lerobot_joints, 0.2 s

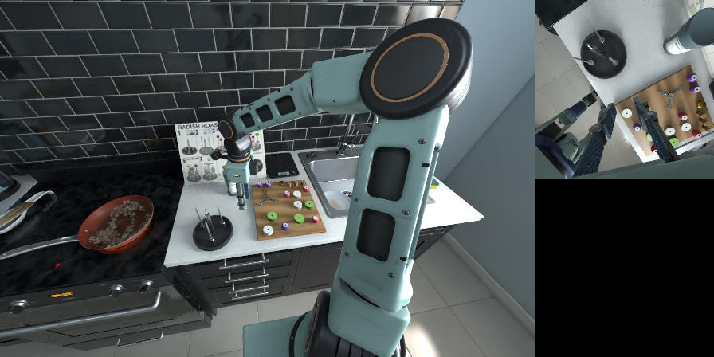R joints 32 29 64 110 -31 60 -31, 446 141 179, 1 1 -100, 97 -25 1, 40. Torso joints 442. Base. Camera 2 123 670, 74 -11 -67, -14 -99 0
{"j1.pos": 31.9, "j2.pos": 29.4, "j3.pos": 63.9, "j4.pos": 109.7, "j5.pos": -30.6, "j6.pos": 59.5, "j7.pos": -30.6, "grip.pos": 29, "t1.pos": 441.6, "forward.pos": 0.0, "left.pos": 0.0, "turn_left.pos": 0.0}

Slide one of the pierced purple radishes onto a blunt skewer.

{"j1.pos": 39.6, "j2.pos": 28.2, "j3.pos": 63.3, "j4.pos": 115.8, "j5.pos": -30.9, "j6.pos": 54.8, "j7.pos": -35.5, "grip.pos": 29, "t1.pos": 441.6, "forward.pos": -0.1, "left.pos": 0.0, "turn_left.pos": 0.0}
